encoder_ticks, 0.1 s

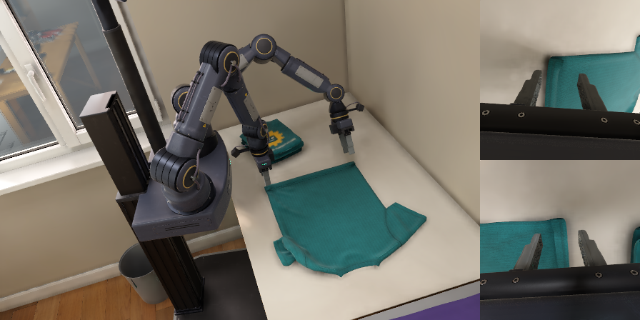R joints -53 64 -12 115 -10 16 46, 295 49 65, 0 0 -100, -18 98 0, 50. L joints 16 70 17 65 -8 43 5, 621 125 62, 10 -49 -87, 16 -85 50, 50. Torso joints 595. Base. Camera 375 -1107 1048, -11 79 -60, 98 -2 -20
1444,2776,1907,3358,1935,2232,2566,50,2228,2842,2237,2785,1959,2533,2105,50,595,0,0,2048

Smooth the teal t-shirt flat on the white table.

1436,2739,1909,3365,1938,2264,2565,50,2181,2803,2194,2797,1940,2556,2157,50,595,0,0,2048
